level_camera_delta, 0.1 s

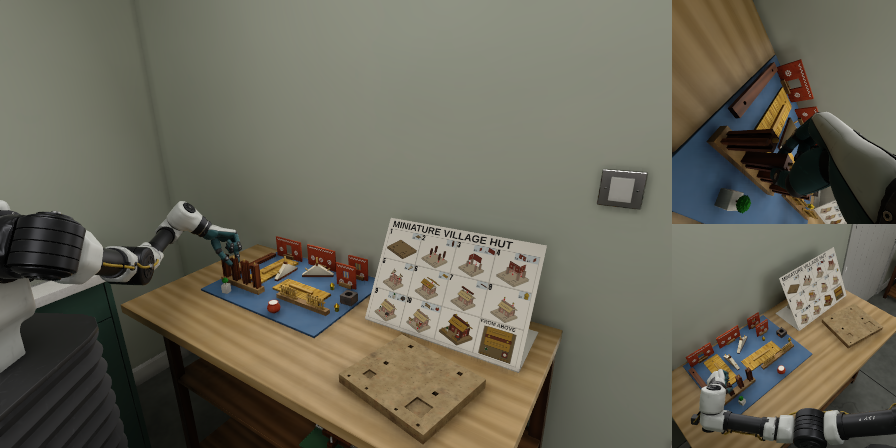R -369 568 1288, 40 86 -30, 59 0 80, 6, tips 15 31 125, 15 61 126, 7 44 71, -10 40 63, -21 39 57. Base. Camera 665, -2 33 94, 100 5 0

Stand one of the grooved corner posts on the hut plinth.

R500500500500500500494t501508498i501492498m500500496r500500496l500501498 B500500500
